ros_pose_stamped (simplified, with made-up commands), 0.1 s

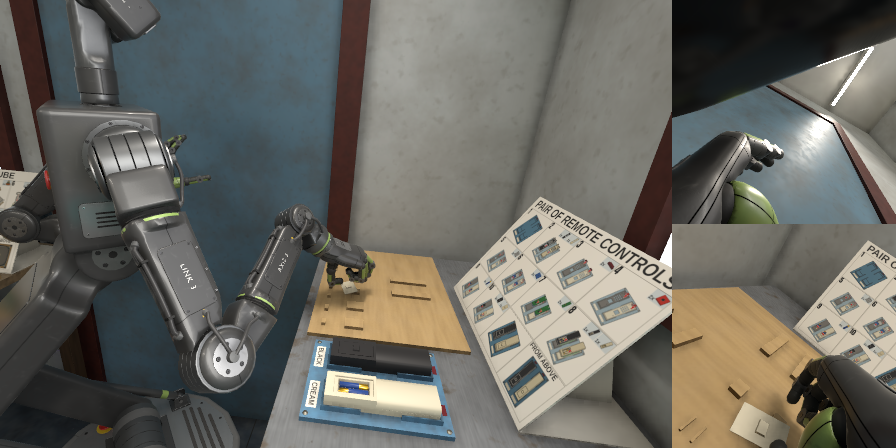R 458 -266 33, 24 2 -97, 88 -41 21, 22, tips 16 21 106, 17 73 108, 6 43 74, -10 40 66, -21 39 60. L 218 148 264, 84 -24 49, 44 -24 -86, 96, tips 15 12 123, 21 -106 124, 4 -106 125, -13 -107 122, -28 -104 102. Base. Camera -18 -821 435, 56 76 -33, 81 -58 8
right_pose: {position: {x: 0.4581, y: -0.2661, z: 0.0326}, orientation: {x: 0.834, y: 0.538, z: 0.109, w: 0.058}}
right_gripper: {position: 0.0224}
right_thumb: {thumb_x: 0.0164, thumb_y: 0.0208, thumb_z: 0.1064}
right_index: {index_x: 0.0166, index_y: 0.0732, index_z: 0.1076}
right_middle: {middle_x: 0.0062, middle_y: 0.0433, middle_z: 0.0741}
right_ring: {ring_x: -0.0097, ring_y: 0.0403, ring_z: 0.0659}
right_little: {little_x: -0.0208, little_y: 0.0391, little_z: 0.0597}
left_pose: {position: {x: 0.2178, y: 0.1479, z: 0.2637}, orientation: {x: -0.326, y: 0.383, z: -0.717, w: 0.483}}
left_gripper: {position: 0.0960}
left_thumb: {thumb_x: 0.0150, thumb_y: 0.0120, thumb_z: 0.1231}
left_index: {index_x: 0.0211, index_y: -0.1057, index_z: 0.1242}
left_middle: {middle_x: 0.0040, middle_y: -0.1062, middle_z: 0.1253}
left_ring: {ring_x: -0.0125, ring_y: -0.1069, ring_z: 0.1216}
left_little: {little_x: -0.0282, little_y: -0.1044, little_z: 0.1022}
base: {forward: 0.0000, left: 0.0000, turn_left: 0.000}

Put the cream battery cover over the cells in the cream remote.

right_pose: {position: {x: 0.4592, y: -0.2590, z: 0.0178}, orientation: {x: 0.834, y: 0.538, z: 0.108, w: 0.058}}
right_thumb: {thumb_x: 0.0164, thumb_y: 0.0207, thumb_z: 0.1064}
right_middle: {middle_x: 0.0062, middle_y: 0.0432, middle_z: 0.0742}
right_ring: {ring_x: -0.0098, ring_y: 0.0406, ring_z: 0.0662}
right_little: {little_x: -0.0214, little_y: 0.0391, little_z: 0.0600}
left_pose: {position: {x: 0.2176, y: 0.1479, z: 0.2637}, orientation: {x: -0.326, y: 0.383, z: -0.717, w: 0.483}}
left_index: {index_x: 0.0211, index_y: -0.1056, index_z: 0.1242}
left_ring: {ring_x: -0.0126, ring_y: -0.1069, ring_z: 0.1215}
